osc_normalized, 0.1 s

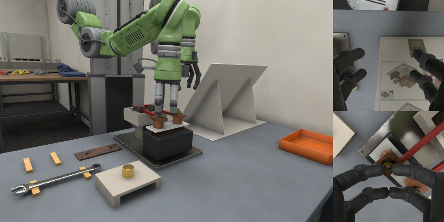R 481 -14 125, 1 0 -100, -87 50 -1, 8, tips 19 -12 130, 18 12 130, -18 7 128, -18 -7 128. L 259 179 169, 0 0 -100, -20 98 0, 71, tips 18 44 147, 18 -43 146, -18 -44 147, -18 44 146. Base. Camera 948 -262 271, -86 45 -25, 46 89 5

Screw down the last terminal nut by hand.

[0.014, -0.020, 0.001, 0.002, -0.006, -0.344, 1.00, 0.000, 0.000, 0.000, 0.000, 0.000, 0.000, 0.000, 0.000, 0.000, 0.000, 0.000, 0.000, 0.000, 0.000, 0.000, 0.000, 0.000, 0.000, -0.14, 0.000, 0.000, 0.000, 0.000, 0.000, 0.000, 0.000, 0.000, 0.000, 0.000, 0.000, 0.000, 0.000, 0.000, 0.000]
